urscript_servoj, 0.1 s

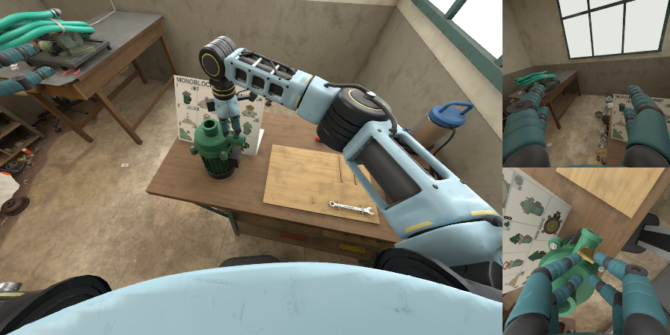R joints 85 -1 -79 58 80 -97 -135, 531 36 268, -1 0 -100, -98 -22 1, 16, tips 18 -14 131, 19 18 131, -19 10 131, -19 -13 131. L joints -7 47 47 137 -128 60 -83, 477 427 527, 100 4 -7, 3 -99 -14, 112, tips 19 66 131, 19 -66 131, -19 -66 131, -19 66 131. Torso joints 768. Base. Camera 123 -3 674, 53 -4 -84, -8 -100 0
servoj([1.4886, -0.0099, -1.3812, 1.0102, 1.4023, -1.6880, -2.3590]) # right
rq_move(219) # right
set_thumb([0.018, -0.014, 0.131]) # right
set_index([0.019, 0.018, 0.131]) # right
set_middle([-0.019, 0.010, 0.131]) # right
set_ring([-0.019, -0.013, 0.131]) # right
servoj([-0.1199, 0.8236, 0.8195, 2.3928, -2.2304, 1.0486, -1.4522]) # left
rq_move(0) # left
set_thumb([0.019, 0.066, 0.131]) # left
set_index([0.019, -0.066, 0.131]) # left
set_middle([-0.019, -0.066, 0.131]) # left
set_ring([-0.019, 0.066, 0.131]) # left
set_torso([0.768])
set_base([0.000, 0.000, 0.0000])

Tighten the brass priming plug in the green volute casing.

servoj([1.4782, -0.0421, -1.3502, 0.9361, 1.3584, -1.6922, -1.8049]) # right
rq_move(215) # right
set_thumb([0.018, -0.016, 0.131]) # right
set_middle([-0.019, 0.005, 0.131]) # right
set_ring([-0.019, -0.009, 0.131]) # right
servoj([-0.1196, 0.8239, 0.8193, 2.3938, -2.2307, 1.0490, -1.4513]) # left
